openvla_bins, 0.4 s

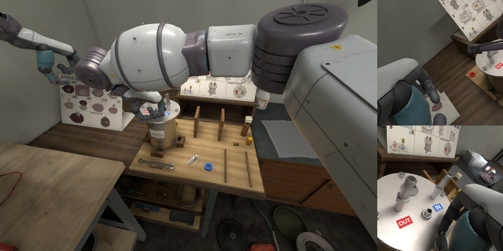R -145 -23 575, 0 76 64, 93 -23 28, 1, tips 25 42 133, 27 70 135, 9 56 86. L -410 -154 506, -1 77 64, -38 59 -71, 11, tips 24 -36 133, 26 -80 135, 9 -54 93. Base. Head 11 40. Camera 577, 0 -77 -64

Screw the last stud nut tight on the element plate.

128 128 128 128 128 128 12 121 126 128 133 130 128 128 128 128 128 128 128 128 128 128 23 128 128 128 128 128 128 128 128 128 128 128 128 128 128
